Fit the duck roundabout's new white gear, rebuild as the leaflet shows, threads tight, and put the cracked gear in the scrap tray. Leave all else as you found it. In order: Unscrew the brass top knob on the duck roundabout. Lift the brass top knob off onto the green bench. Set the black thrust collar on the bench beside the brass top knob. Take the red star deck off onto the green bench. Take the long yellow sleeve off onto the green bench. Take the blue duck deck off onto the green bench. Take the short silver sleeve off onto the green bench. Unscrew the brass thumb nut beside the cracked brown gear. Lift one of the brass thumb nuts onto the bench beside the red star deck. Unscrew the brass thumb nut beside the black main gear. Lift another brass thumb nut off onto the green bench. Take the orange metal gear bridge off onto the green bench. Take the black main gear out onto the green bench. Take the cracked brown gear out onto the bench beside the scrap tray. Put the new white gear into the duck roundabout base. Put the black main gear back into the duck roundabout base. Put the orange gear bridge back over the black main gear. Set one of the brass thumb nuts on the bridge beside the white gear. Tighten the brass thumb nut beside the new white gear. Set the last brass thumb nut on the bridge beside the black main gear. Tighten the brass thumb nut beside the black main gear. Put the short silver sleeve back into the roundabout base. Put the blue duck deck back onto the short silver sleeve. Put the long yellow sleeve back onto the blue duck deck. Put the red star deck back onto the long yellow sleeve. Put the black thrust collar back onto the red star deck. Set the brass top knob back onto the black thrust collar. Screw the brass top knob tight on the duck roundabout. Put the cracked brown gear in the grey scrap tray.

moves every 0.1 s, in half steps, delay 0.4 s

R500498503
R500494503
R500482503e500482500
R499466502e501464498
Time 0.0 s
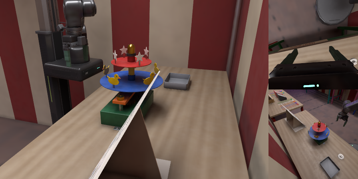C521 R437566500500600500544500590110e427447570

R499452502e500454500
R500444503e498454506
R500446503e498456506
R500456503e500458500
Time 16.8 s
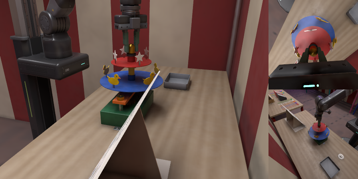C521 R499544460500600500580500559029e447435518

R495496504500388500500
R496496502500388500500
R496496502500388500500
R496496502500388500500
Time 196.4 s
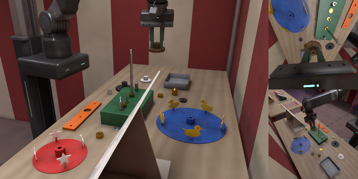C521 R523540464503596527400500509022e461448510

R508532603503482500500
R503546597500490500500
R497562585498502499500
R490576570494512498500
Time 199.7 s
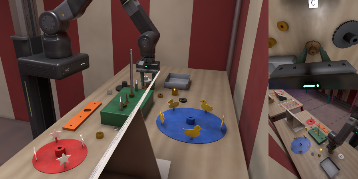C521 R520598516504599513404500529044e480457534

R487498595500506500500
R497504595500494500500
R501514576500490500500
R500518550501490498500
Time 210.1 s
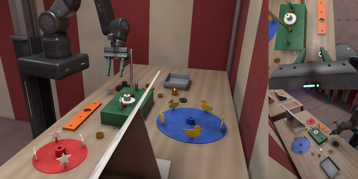C521 R480580497487583446403500524050e468443538

R521530535486506505500
R508518516
R502506504
R498500499500500500500
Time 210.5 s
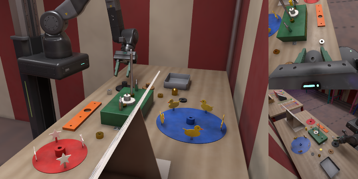C521 R488587513479569431404500529050e483458560

R498498499
R497500500
R497514498
R497530498
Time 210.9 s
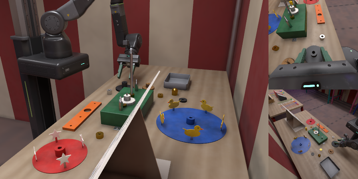C521 R489590515477567429405500530050e486462563

R497538498
R498536499
R498524499
hold
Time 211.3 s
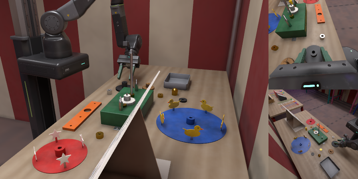C521 R489593514477567429405500530050e488464563

hold
hold
hold
hold
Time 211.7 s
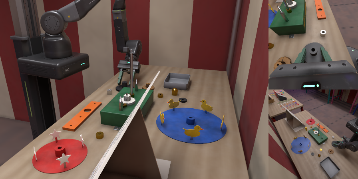C521 R489598514477567429405500530050e491469562

hold
R495498496
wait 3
R498500499500500500460
R498500499500500500460
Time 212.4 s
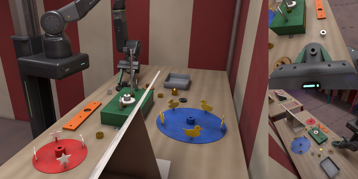C521 R489598514477567429405500530050e491469562

R497498500500500500460
R497498500500500500460
R497498500500500500490
R498500499500500500490
R498498499500500500490
R497492500
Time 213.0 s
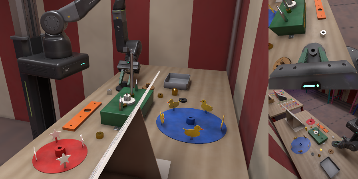C521 R489598514477567429405500530026e491469562

R497482500
R498466499
R500450490
R501434471498504499500
R501422451497506500500
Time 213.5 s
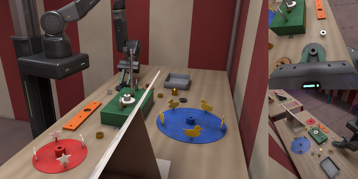C521 R489597514477567429405499530026e490468562

R504416438497508500500
R503414435494508501500
R504414434494510501500
R504414434496508502500
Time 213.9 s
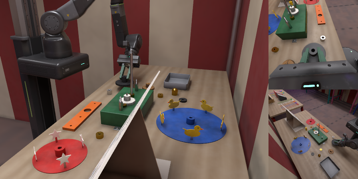C521 R489586510476567429405500532026e483457557

R504414434496508502500
R503414435496508499500
R504414438
R502410440500498500500
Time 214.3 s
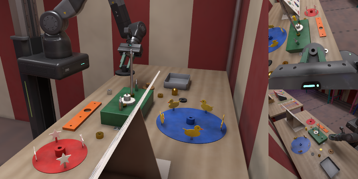C521 R491568496471565430408500538026e472446548

R502406447503488500500
R503410452505480496500
R507420450505478496500
R513440442504482498500
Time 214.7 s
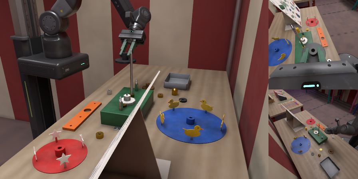C521 R492550482468564430409500542026e460437541

R521468431
R524494431500500500500
R520516450497504500500
R511522471
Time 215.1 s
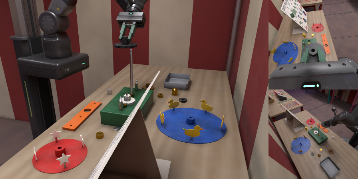C521 R493532471478567429404500529026e446429539

R503514490
hold
hold
hold
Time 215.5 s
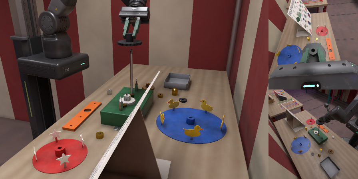C521 R498532459478567429404500529026e451433533

R499500502
hold
hold
R499498504
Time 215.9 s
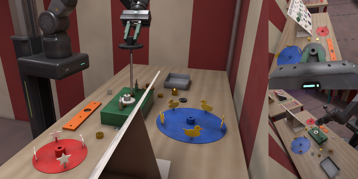C521 R498534458479567429404500529026e452433532

hold
R499498502
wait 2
R497500500
R499502502
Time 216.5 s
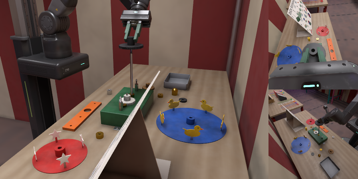C521 R498534458479567429404500529026e452433533

R499512502
R499522502
R497532500
R497540500
R497558500
R499578502
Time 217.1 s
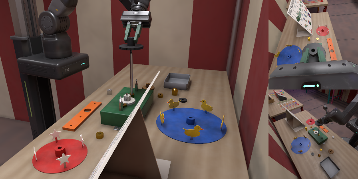C521 R498536458479567429404500529026e453434532

R499592502
R497598500
R497598500
R499596502
